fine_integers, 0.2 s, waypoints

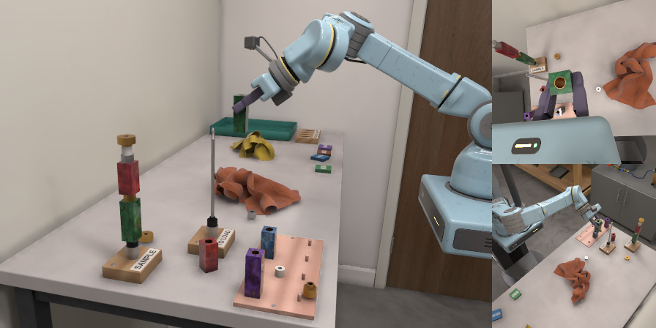R 615 251 276, 78 1 -62, 1 -100 -1, 24. Base. Camera 420 1055 399, 21 -93 -29, -97 -23 3
61545,25072,27627,-28147,-66,-13633,2429,0,0,0

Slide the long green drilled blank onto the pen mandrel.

61958,28460,29827,-28215,180,-13668,0,-15,-3,0
